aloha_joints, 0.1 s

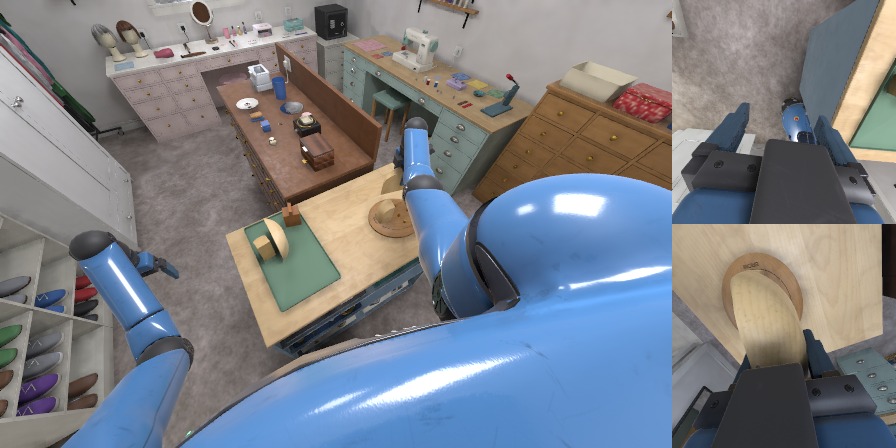R joints 36 56 37 0 -93 -116, 599 -593 217, 0 0 -100, 98 -18 0, 54. L joints 16 29 85 0 -114 -16, 576 354 204, 0 0 -100, 0 -100 0, 94. Torso joints 830. Base. Camera 95 -33 885, 51 -26 -82, -45 -89 0
[0.273, 0.507, 1.475, 0.000, -1.982, -0.273, 1.00, 0.628, 0.977, 0.645, -0.001, -1.619, -2.022, 0.57, 0.830, 0.000, 0.000, 0.000]

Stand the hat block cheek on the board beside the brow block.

[0.274, 0.507, 1.479, 0.000, -1.986, -0.274, 1.00, 0.627, 0.972, 0.663, -0.002, -1.632, -2.021, 0.44, 0.825, 0.000, 0.000, 0.000]
